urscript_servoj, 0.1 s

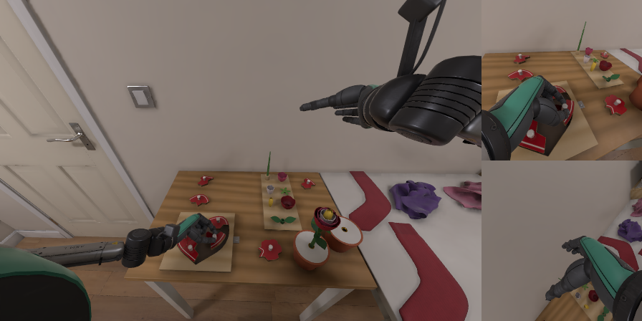R joints 83 49 -61 130 -147 83 -36, 517 -64 456, 63 67 -39, 71 -70 -6, 96, tips 15 -12 123, 21 106 124, 4 106 125, -13 107 122, -28 104 102. L joints -23 82 -23 130 -20 -18 137, 349 188 63, 14 -67 -73, -98 -20 0, 3, tips 15 -32 124, 16 -57 125, 7 -44 66, -10 -41 59, -22 -41 54. Torso joints 311. Camera 113 23 581, 76 21 -61, 26 -97 -2
servoj([1.4448, 0.8513, -1.0685, 2.2701, -2.5646, 1.4448, -0.6311]) # right
rq_move(0) # right
set_thumb([0.015, -0.012, 0.123]) # right
set_index([0.021, 0.106, 0.124]) # right
set_middle([0.004, 0.106, 0.125]) # right
set_ring([-0.013, 0.107, 0.122]) # right
set_little([-0.028, 0.104, 0.102]) # right
servoj([-0.4083, 1.4397, -0.3930, 2.2723, -0.3426, -0.3219, 2.3844]) # left
rq_move(247) # left
set_thumb([0.015, -0.032, 0.124]) # left
set_index([0.016, -0.057, 0.125]) # left
set_middle([0.007, -0.044, 0.066]) # left
set_ring([-0.010, -0.041, 0.059]) # left
set_little([-0.022, -0.041, 0.054]) # left
set_torso([0.311])

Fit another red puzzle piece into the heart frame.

servoj([-0.4059, 1.4043, -0.4095, 2.2384, -0.3627, -0.2841, 2.3609]) # left
rq_move(255) # left
set_thumb([0.015, -0.038, 0.122]) # left
set_index([0.017, -0.052, 0.124]) # left
set_ring([-0.011, -0.042, 0.059]) # left
set_little([-0.021, -0.040, 0.054]) # left
